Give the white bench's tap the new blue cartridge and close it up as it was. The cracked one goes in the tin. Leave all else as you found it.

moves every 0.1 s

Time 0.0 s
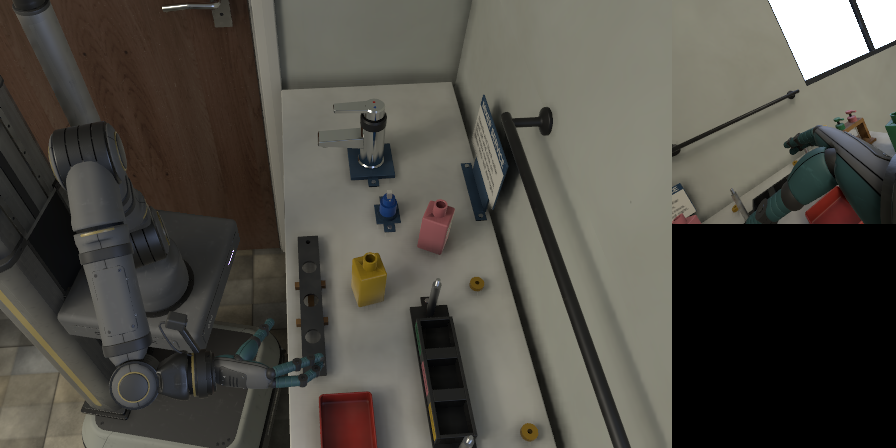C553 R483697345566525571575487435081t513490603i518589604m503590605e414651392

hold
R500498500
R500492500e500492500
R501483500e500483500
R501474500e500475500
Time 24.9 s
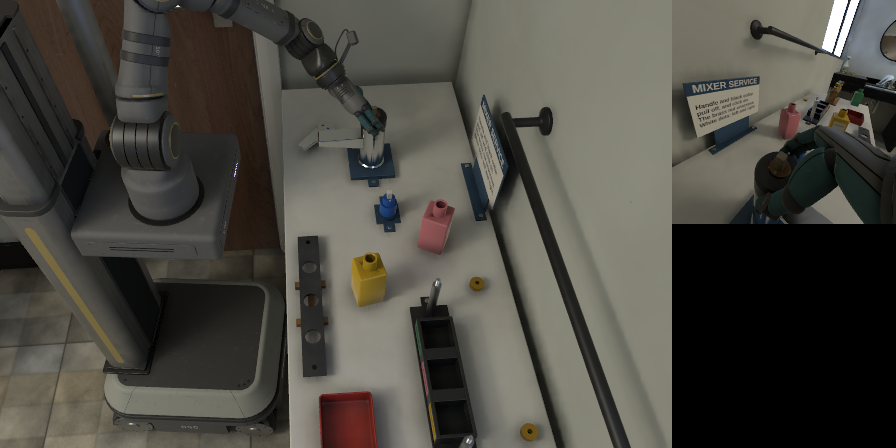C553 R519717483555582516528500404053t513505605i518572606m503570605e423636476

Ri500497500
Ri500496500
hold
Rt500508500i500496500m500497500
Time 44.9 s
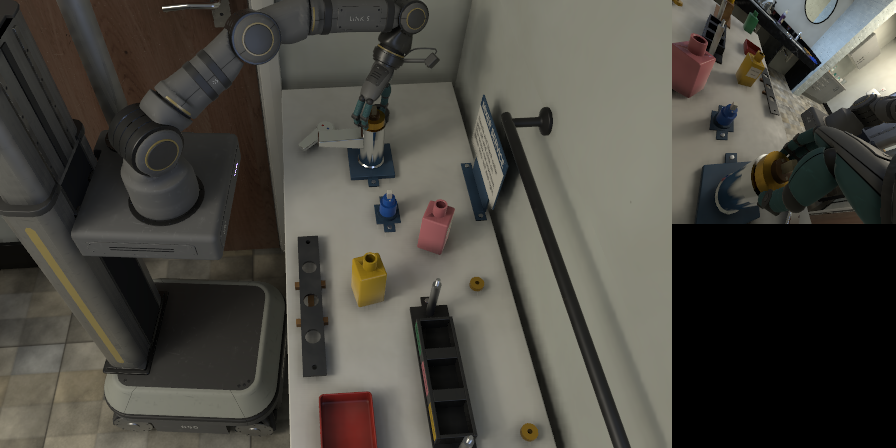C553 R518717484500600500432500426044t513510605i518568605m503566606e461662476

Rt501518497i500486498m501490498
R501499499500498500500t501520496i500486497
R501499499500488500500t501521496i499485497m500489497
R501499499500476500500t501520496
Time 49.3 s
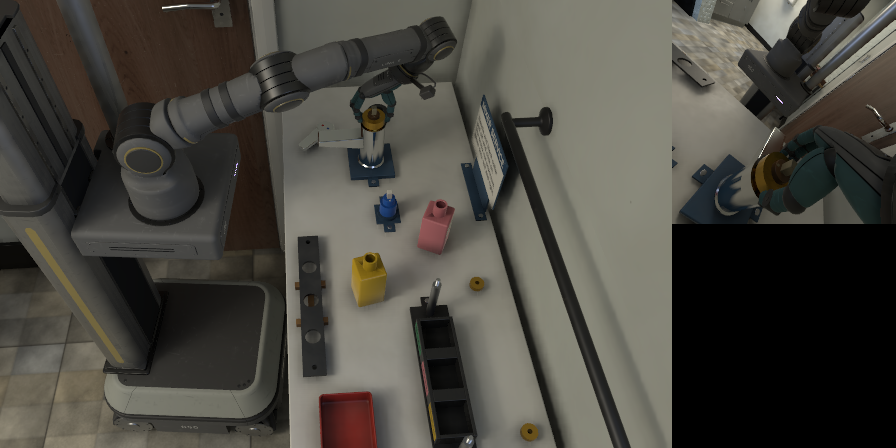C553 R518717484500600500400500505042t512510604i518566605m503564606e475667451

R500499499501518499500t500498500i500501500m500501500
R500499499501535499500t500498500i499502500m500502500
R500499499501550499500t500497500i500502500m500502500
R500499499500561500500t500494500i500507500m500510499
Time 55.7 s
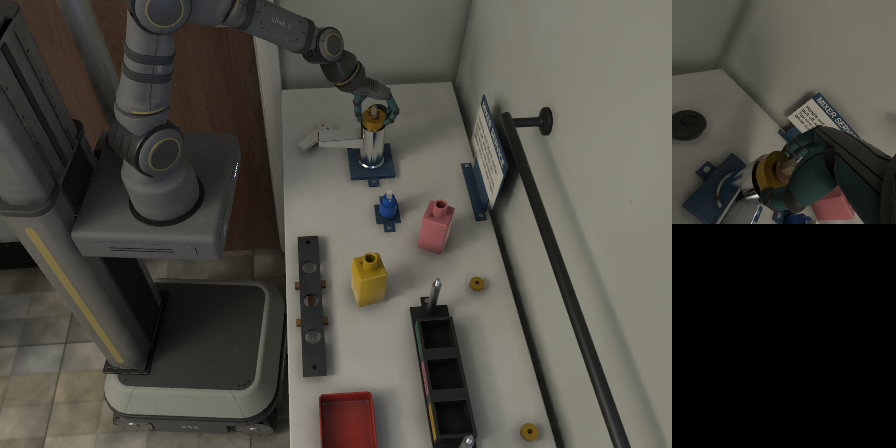C553 R518717483499600500600501507041t513513605i517567606m503566605e432628452

R500500500500461500500
R500499499500463500500
R500500500501461500500
R500500500501456501500
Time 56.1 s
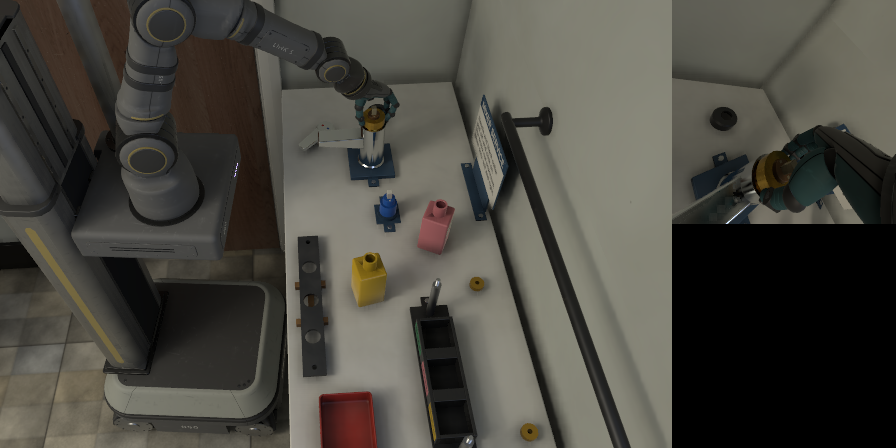C553 R518717483500600498586501550041t513513605i517567606m503566605e435628444

R500499500502450501500
R500499501502443501500
R500499501503438501500
R500499501503435501500
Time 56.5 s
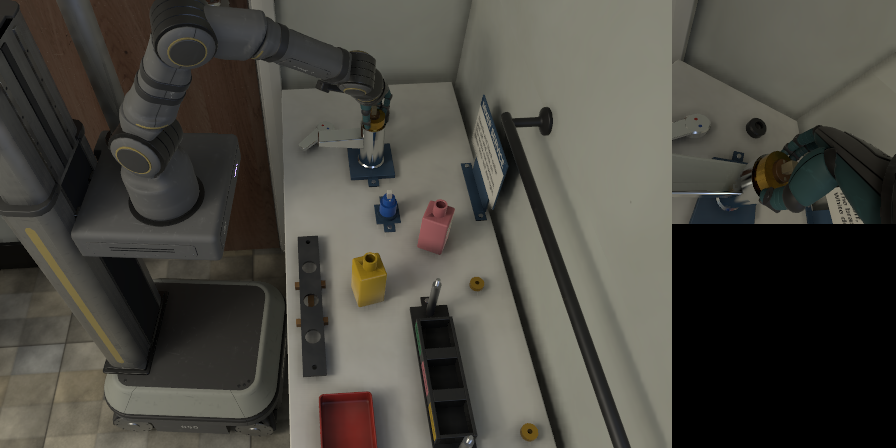C553 R518717483501600498541502591041t513513605i517567606m503566605e445632436

R500499500502434502500
R499499500501434501500
R499499499500434501500
R499499499500434501500
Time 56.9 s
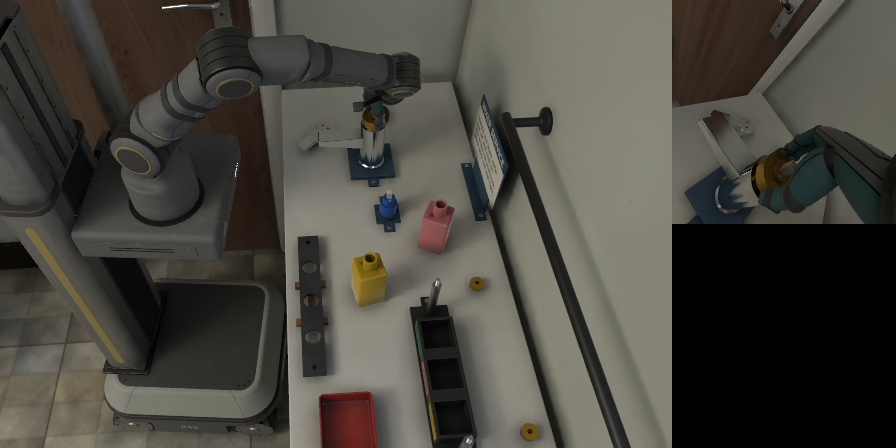C553 R518716483501600500466501594041t512512605i517566606m503565605e461644433

R499499499500434501500
R500499499500434501500
R500499499500436501500
R499499499500444501500
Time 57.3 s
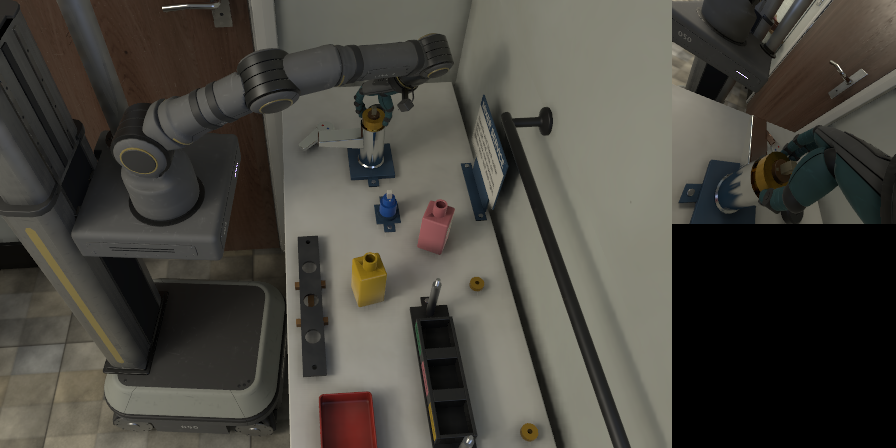C553 R519716484501600500410500544041t513512605i517566606m503565605e473660442

R499499499499456500500
R499499499499472500500
hold
hold
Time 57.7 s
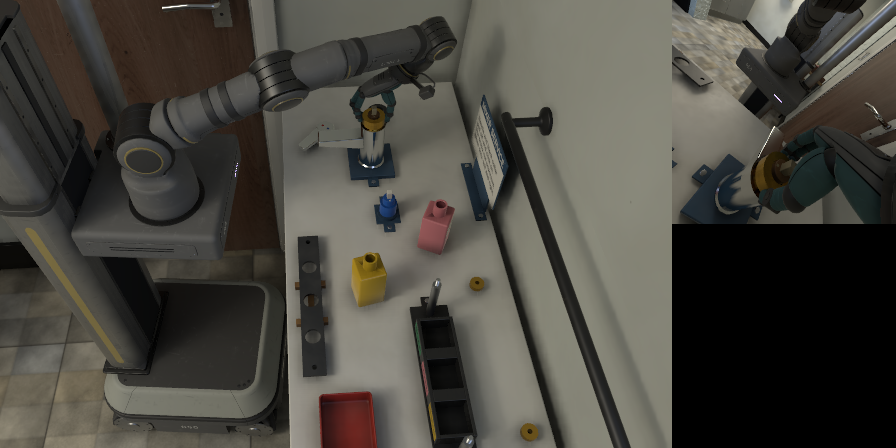C553 R518716484500600500400500505041t513512605i517566606m503565605e475666451

hold
hold
R500499499501501500500t500516497i500489498m501495499
R500499499501504500500t500506500i500496500m500498500
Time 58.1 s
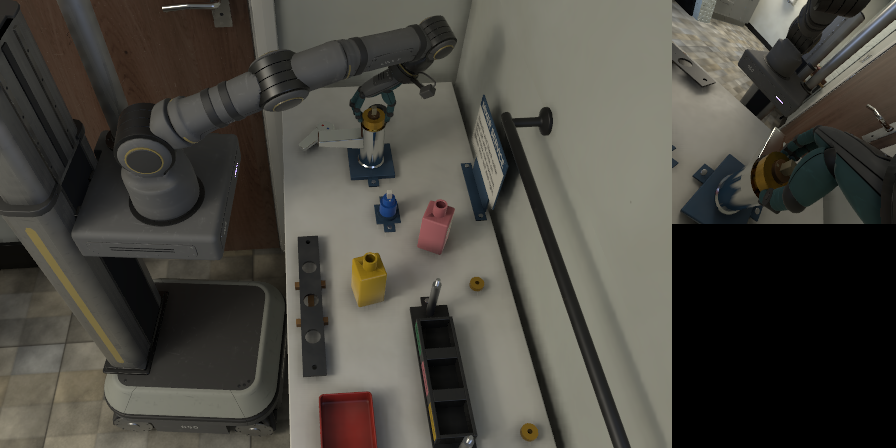C553 R518716483500600500400500505041t513512605i517566606m503565605e475666451

R500499499500509500500t500499500i500501500m500501500
R500499499500517500500t500499500i500501500m500501500
R500500499500533500500t501499500i500502500m500502500
R500500499500550500500t501498500i500502500m500502500
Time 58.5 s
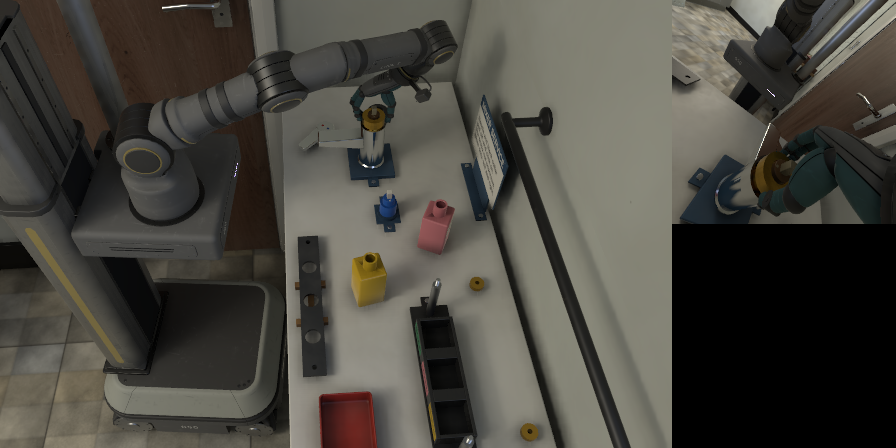C553 R518716484500600500403501523045t512509605i517568606m503567605e474664447

R500499499500561500500t501495500i500506500m500506500
R500498499501566500500t500494500i500506500m500507500e471454464
R499499499501567500500t500496500i500504500
R500499499501568500500
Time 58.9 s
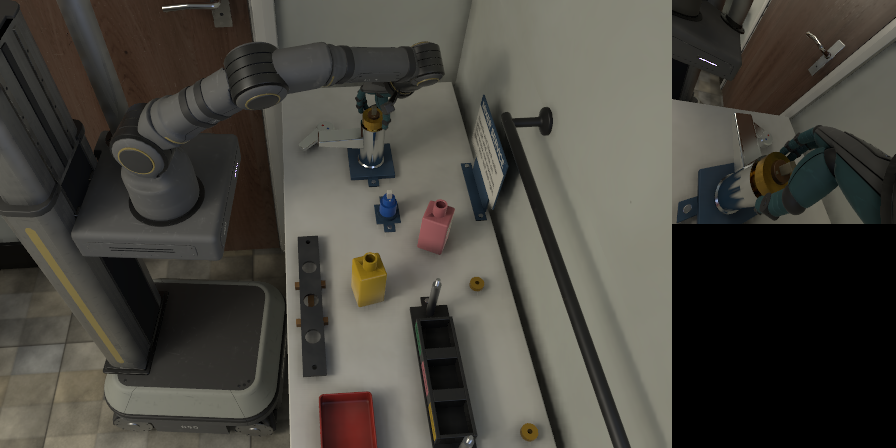C553 R518716484501600499442501581057t513504605i517574606m503573605e466650435

R500500498501568500500
R500499498501567500500
R500500498500567500500
R500500498500566500500
